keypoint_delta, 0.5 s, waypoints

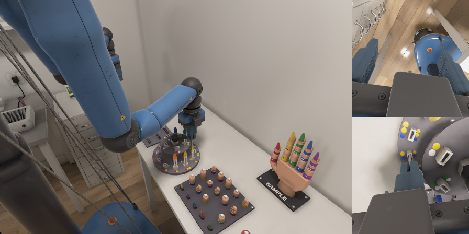R 37 557 643, -1 100 0, -87 0 -49, 2. L -370 461 1068, 0 100 0, 76 0 -65, 94. Base. Camera 634, -3 58 81, 100 5 0

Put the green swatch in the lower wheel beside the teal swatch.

R500511500496500498504501503 L500500500504500497497500503 B500500500
